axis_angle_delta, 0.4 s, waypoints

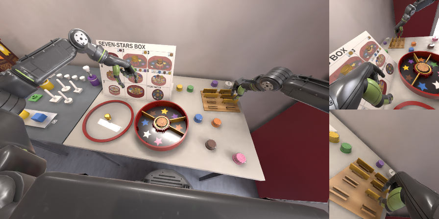R 556 -322 67, 1 -1 -100, 100 5 0, 8, tips 15 31 124, 15 63 126, 6 43 74, -10 40 66, -21 39 60. L 495 224 159, -26 -23 -94, -63 78 -1, 33, tips 15 -14 124, 15 -80 125, 6 -43 74, -10 -40 66, -22 -39 60. Base. Camera 96 8 506, 59 7 -80, 11 -99 0

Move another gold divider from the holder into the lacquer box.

right position: -0.1 0.0 -1.9; rotation: 0.50 0.67 0.55 0.9; gripper: 0.8; thumb: 0.0 0.1 0.0; index: -0.1 0.0 0.0; middle: 0.0 0.0 0.0; ring: 0.0 0.0 0.0; little: 0.1 0.0 -0.1
left position: 0.0 0.0 0.0; gripper: 3.3; thumb: 0.0 0.0 0.0; index: 0.0 0.0 0.0; middle: 0.0 0.0 -0.1; ring: 0.0 0.0 -0.1; little: 0.0 0.0 0.0
base: 0.0 0.0 0.0
